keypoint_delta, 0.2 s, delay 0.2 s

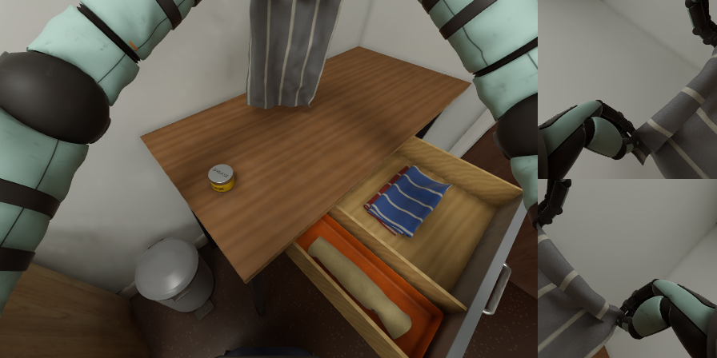R 155 56 580, 0 72 69, 0 -69 72, 0, tips 14 36 102, 17 48 104, 4 48 104. L -34 56 581, 0 72 69, 0 69 -72, 0, tips 14 -34 103, 18 -47 105, 4 -47 105. Base. Head 0 36. Camera 530, 0 77 64, 100 0 0

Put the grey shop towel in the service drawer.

R500517514500498503500497503t501505498i500495498m500499500 L501518513500497505500496504t500492497i499507498m500503499 B500500500
